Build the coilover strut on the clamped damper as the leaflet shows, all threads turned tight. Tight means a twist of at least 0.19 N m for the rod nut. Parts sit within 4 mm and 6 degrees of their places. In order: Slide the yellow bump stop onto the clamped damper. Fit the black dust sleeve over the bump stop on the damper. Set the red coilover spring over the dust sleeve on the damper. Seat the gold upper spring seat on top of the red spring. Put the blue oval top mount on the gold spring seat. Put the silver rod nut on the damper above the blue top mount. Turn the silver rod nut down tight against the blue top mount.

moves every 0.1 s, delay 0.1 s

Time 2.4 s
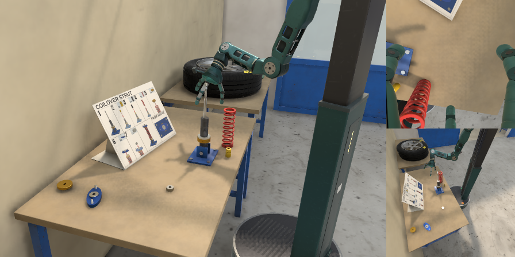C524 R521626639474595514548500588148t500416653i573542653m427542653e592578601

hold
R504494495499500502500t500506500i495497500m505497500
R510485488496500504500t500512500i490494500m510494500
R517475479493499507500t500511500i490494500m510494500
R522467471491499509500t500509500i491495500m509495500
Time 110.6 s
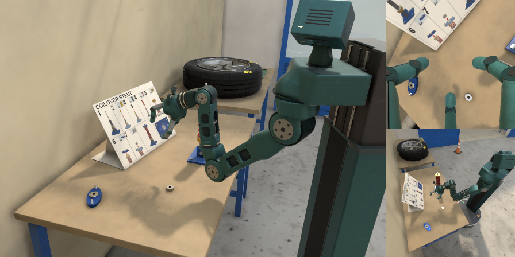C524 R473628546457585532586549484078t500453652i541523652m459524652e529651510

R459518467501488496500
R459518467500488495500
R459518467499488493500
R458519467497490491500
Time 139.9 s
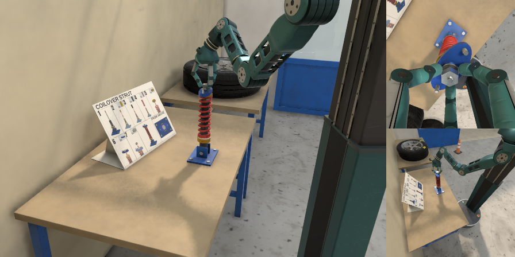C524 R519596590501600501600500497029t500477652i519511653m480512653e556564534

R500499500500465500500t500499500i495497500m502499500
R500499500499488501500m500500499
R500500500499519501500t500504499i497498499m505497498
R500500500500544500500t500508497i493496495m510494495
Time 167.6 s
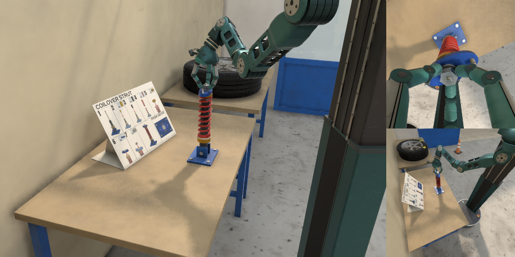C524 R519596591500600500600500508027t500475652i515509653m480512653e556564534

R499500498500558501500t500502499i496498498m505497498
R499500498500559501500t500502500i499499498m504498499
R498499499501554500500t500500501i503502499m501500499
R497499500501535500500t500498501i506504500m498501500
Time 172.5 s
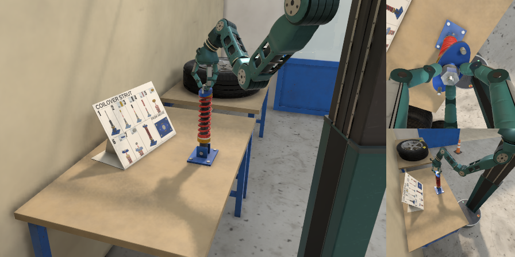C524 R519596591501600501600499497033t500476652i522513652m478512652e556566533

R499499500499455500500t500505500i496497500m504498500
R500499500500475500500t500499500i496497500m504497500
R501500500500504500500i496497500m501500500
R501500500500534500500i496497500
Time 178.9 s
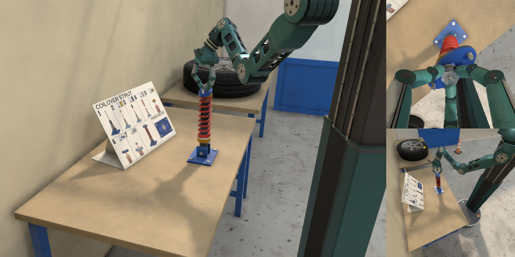C524 R519596590501600500595499468022t500481652i515509651m482510652e556568530

R499499500501553501500t500499500i501501500m499501500
R499499500501534500500t500498500i502501500m498501500
R499499500500511500500t500497500i502501500m498501500
R499500500500481499500t500497500i502501500m498501500
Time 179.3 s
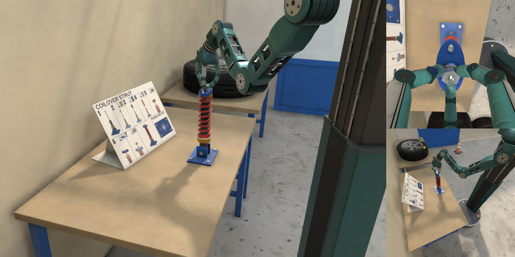C524 R519596590500600501567501426027t500479652i518510651m480512652e554572525

R500501500500456499500i502501500
R501500500500444500500t500498500m499500500
R501500500499442500500t500503500i500500501m502499500
R500500500499442500500t500505500i498499501m504498500
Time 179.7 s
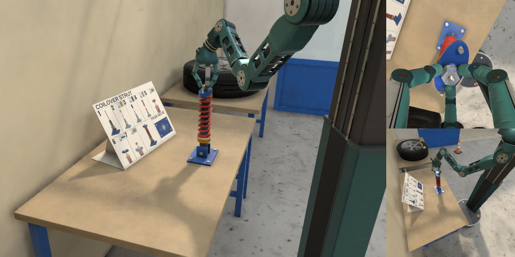C524 R519596590500600501597500476031t500476652i520511651m478512652e556567532

R499500500499446500500
R500500500500465501500t500499500i497498501m504498500
R500499500500489501500i496498500m499500500
R501499500500520500500i496498500
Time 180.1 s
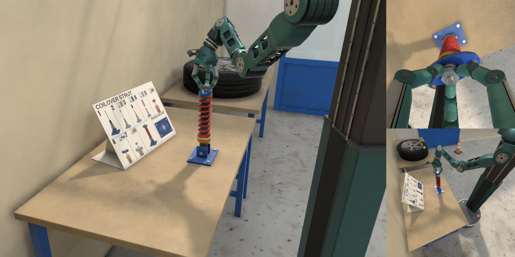C524 R519596590500600501593500537026t500478653i517510653m481511653e556560537

R501500500500544500500i495497500
R500501499500556500500i498499500
R499500498500558501500t500502499i498499499m503498499
R499500498500558501500t500501500i499500499m501499500
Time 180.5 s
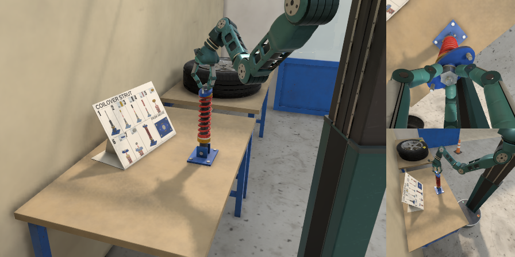C524 R519596591501600500598499478027t500477653i516509654m479512653e556568530

R498500499500554501500t500499500i500500499m501500500
R498500500501536500500t500498500i501500499m499501500
R498500500501512500500t500497500i501501499m498501499
R499500499500481499500t500497500i501501499m498501499
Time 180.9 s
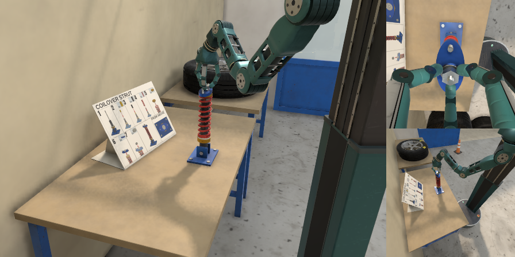C524 R519596590500600500567501426030t500476653i518510653m478512653e554572525

R500500500500456499500t500498500m498501500
R501500500500444500500m499500500
R501500500500442500500t500503500i497498500m502499500
R500499501500442500500t500505500i496497500m504497500
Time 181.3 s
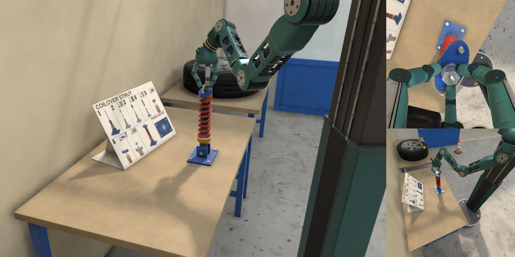C524 R519596590501600501599499487033t500474653i519511653m477513653e556567531

R499499501500447500500t500505500
R500500500499465501500t500505500i500500499m504497500
R500500499499489501500t500502499i497498498m503499499
R501500500500520500500t500505497i492495496m507496496
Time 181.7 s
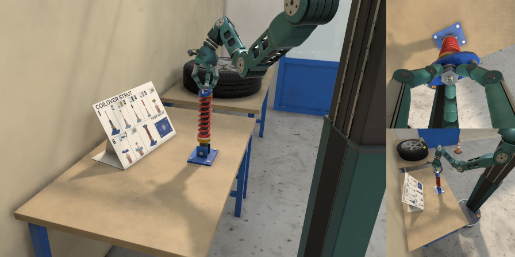C524 R519596590500600500593500537027t500478653i517510653m480511653e556560537

R501500500500544500500t500508496i488493495m510494495
R500499499500556500500i490494496
R499499499500559500500t500506498i493496497m507496497
R499499499501558500500t500502499i498499499m502499499
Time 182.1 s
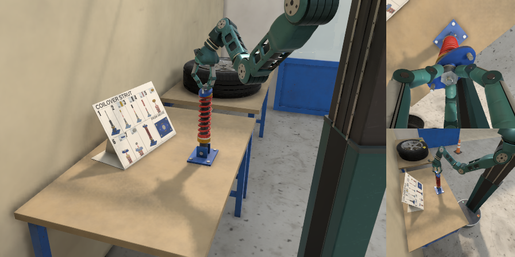C524 R519596591500600500598499478024t500479652i515509652m481511652e556568530

R499499499501553501500t500499500i501500500m499500500
R498499500501535501500t500498500i501501500m499501500
R498499500501516500500t500497500i502501500m498501500
Ri501501499
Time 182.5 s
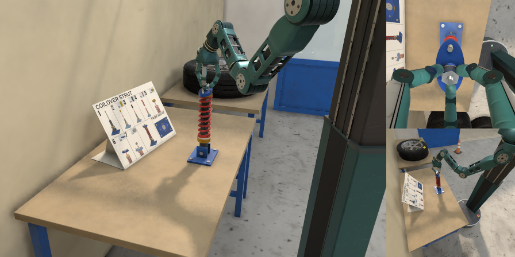C524 R519596590499600500567501425029t500477652i518510653m479512652e554572525

Rt500499500m499501500
hold
hold
R500500499500477500500m501500500
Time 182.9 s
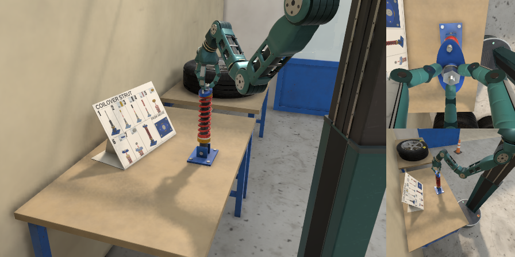C524 R519596590500600501566501424032t500476652i519511652m478513652e554572525

R500500500500454499500
R501500501500442500500
R501500501499441500500t500502500i498499500m502499500
R501500501499443500500t500504500i497498500m504498500
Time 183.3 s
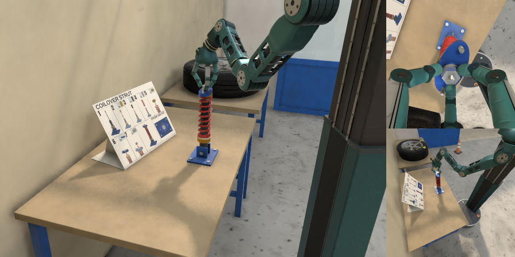C524 R519596590500600501597500477031t500476652i519511652m479512652e556567532

R500499500500447500500m504498500
R499499500500465501500t500499500i501500500m501500500
R500500500499489501500t500504498i496498498m505497497
R501500500500520500500t500507497i491495496m510494495
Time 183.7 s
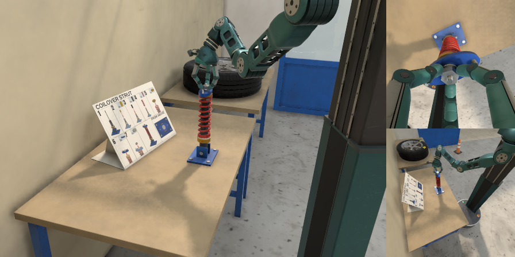C524 R519596590500600501593500537027t500478652i517510652m480511653e556560538

R501500500500544500500i491495496m510494495
R500500499500556500500i493496497m508495497
R499499499500559500500t500505498i495497497m506496497
R499499500500558500500t500501499i498499499m502499499
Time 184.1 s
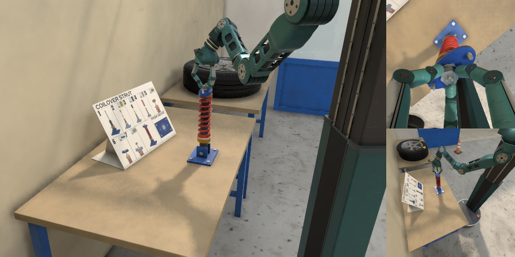C524 R519596590500600500597500478023t500479652i515509651m482510652e556569530

R499499500501553501500t500499500i501500500m499500500
R499499500501535501500t500498500m499501500
R498500500501515500500t500497500i502501500m499501500
R499500500
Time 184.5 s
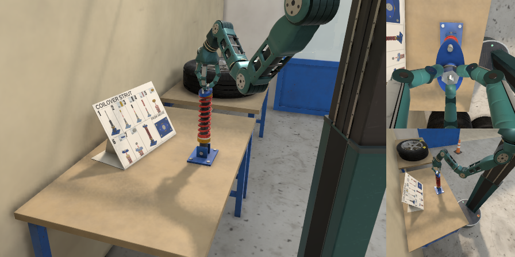C524 R519596590499600500566501425027t500478652i517510652m480512652e554572525

Rt500499500
Rm500500499
hold
R500500500500497500500m500500499
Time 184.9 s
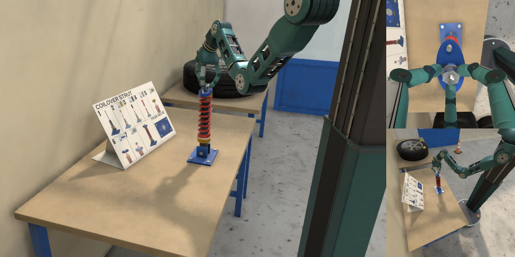C524 R519596590500600500566501425030t500476652i518511652m479512652e554572525

R500500500500482500500
R500500500500466499500
R500500500500457499500
R500500500500455500500
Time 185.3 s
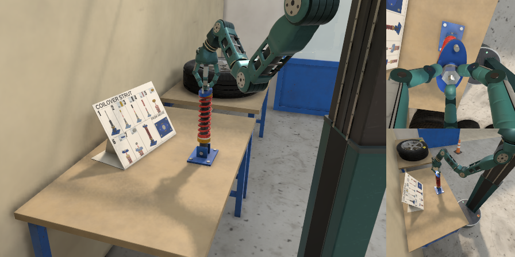C524 R519596590501600501590500456030t500476652i518511652m479512651e556570528

R500500500500454501500t500499501i503502501m499500501
R501500500499454500500t500501501i501501501m500500501
R500499501499454500500t500503501i501501501m502499501
R500499501500457500500t500505500m503498500
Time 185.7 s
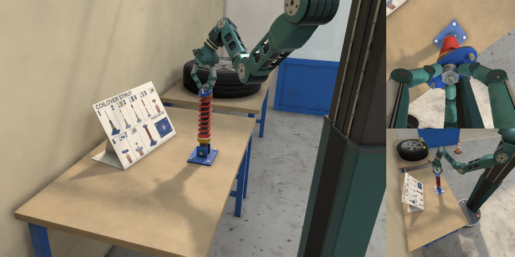C524 R519596590500600500598499520031t500477653i520512653m479512652e556563536

R500500500500473501500t500505500m504498500
R500500500500490500500t500501500m504498500
Rt500501499i498499499m501499499
Rt500506497i492495497m507496497
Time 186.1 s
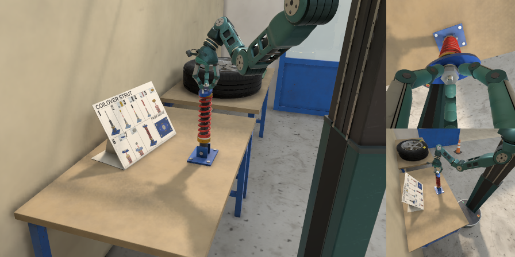C524 R519596590500600501590500544027t500479653i520511653m481511653e555559538

R500500500t500511495i487492494m512493494
Rt500509496i490494495m510494495
R500500500500502500500t500510496i491495496m511494495
R500500500500511500500t500510496i491495495m512493494
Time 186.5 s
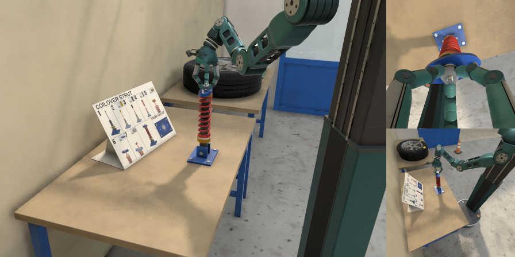C524 R519596590500600500591500541022t500481652i515509651m483510652e555559538

R500500500500520500500
R500499500500526500500
R500500500500527501500m511493494
R500500500500527501500
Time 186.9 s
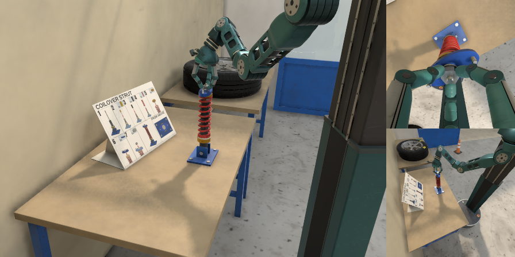C524 R519596590500600500599500511022t500481652i515509651m483510652e556564534

R500499500500527500500
R499499500500527500500m511493494
R499499500501527500500m511493494
R499499500501527500500t500510495i490494494m512492493
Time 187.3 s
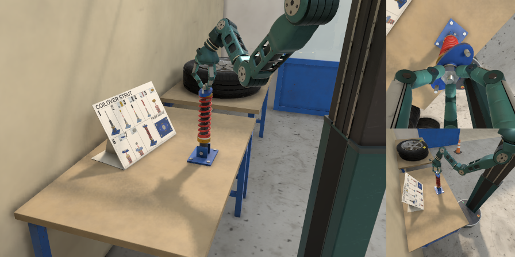C524 R519596590500600500596500472022t500481652i515509651m483510652e556568530

R499499500500527500500t500512494i488493493m514491492
R499499501500527500500t500513494i486492493m516490491
R499499501501527500500t500514494i485491492m517489491
R499499501501527500500
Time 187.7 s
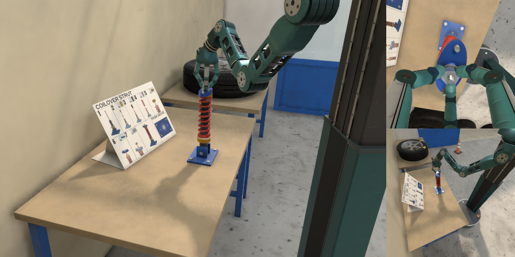C524 R519596590500600500575500434021t500482652i515509651m483510652e555571526

R499499501500525500500
R499499501500516500500
Rm517489490
hold
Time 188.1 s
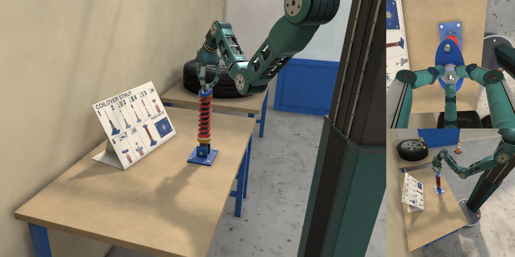C524 R519596590499600500561500421021t500482652i515509651m483510652e554572524

hold
R500500500500500500500
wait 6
Rm516489490
Rt500510496i490494495m512492494
Rt500503499i497498499m504498499
Rt500499500i501500500m499500500
Rt500499500i501501500m499501500
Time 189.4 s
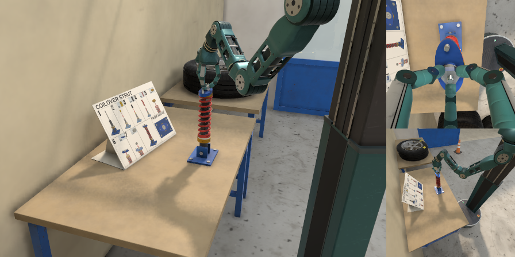C524 R519596590499600500561501421025t500480653i517510651m481511652e554572524

Rt500498500i502501500m499501500
Rt500498500i502501500m498501500
Rt500496500i503502500m497502500
hold
Rm499501500
Rt500498500i502501501m499500500
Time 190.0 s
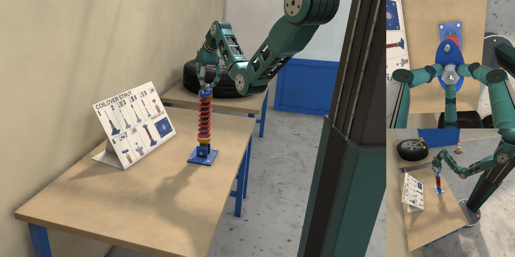C524 R519596590499600500561500421033t500475653i521512652m478513652e554572524

hold
Ri502501501
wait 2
R500500500500479499500
R499499500500458499500
R499499501500448500500
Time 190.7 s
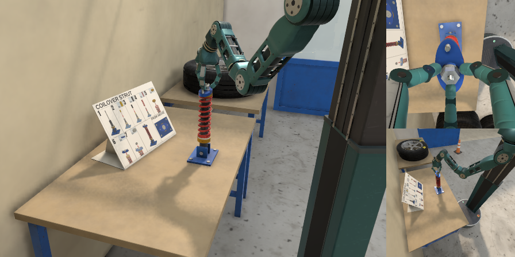C524 R519596590501600500575500434035t500474653i522513652m478513652e555571527

R500499501500447500500t500503500i498499500m502499500
R500500501500446500500t500505500i496498500m504498500
R500500500500450501500t500505500
R500500500499468501500t500505500i496498500m504498500
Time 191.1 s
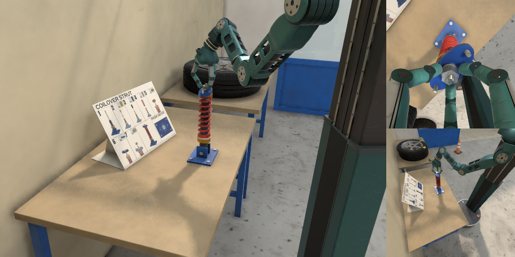C524 R519596590501600501600499504029t500478653i520511652m480511652e556564534

R500499500t500505500i496498500m504497500
R500499500500498500500t500505500i496498500m501500500
Rt500500499i496497500
Rt500504498i496498498m506497497
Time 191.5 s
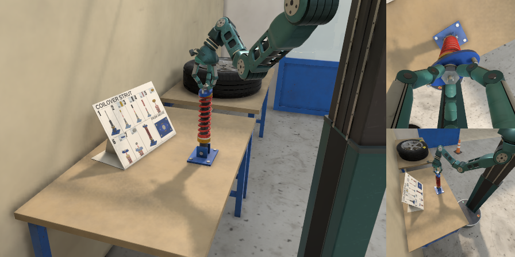C524 R519596590500600501597500523024t500481654i517510653m481511653e556562536

Rt500510495i490494494m513492493
Rt500513494i487493492m516490492
hold
Rt500512495
R501499501
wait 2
R501499500500511500500t500514494i485492492m517489491
